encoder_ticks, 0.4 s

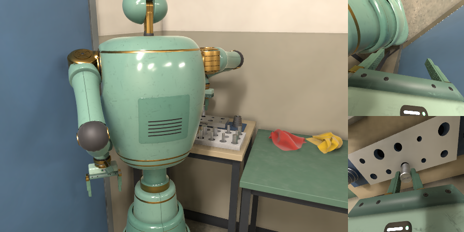R joints 88 55 -109 71 -108 79 -141, 509 -438 936, 0 0 -100, 72 70 0, 27. L joints -59 0 -8 130 15 -80 29, 34 205 775, 0 0 -100, 0 100 0, 110. Torso joints 407. Base. Camera -1053 256 1448, 90 -29 -31, -31 -95 0
3048,2670,813,2850,822,2946,443,27,1379,2046,1961,3527,2223,1138,2376,110,407,0,0,2048

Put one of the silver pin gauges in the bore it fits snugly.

3044,2672,814,2853,821,2942,446,0,1379,2046,1961,3526,2223,1138,2376,110,408,0,0,2048
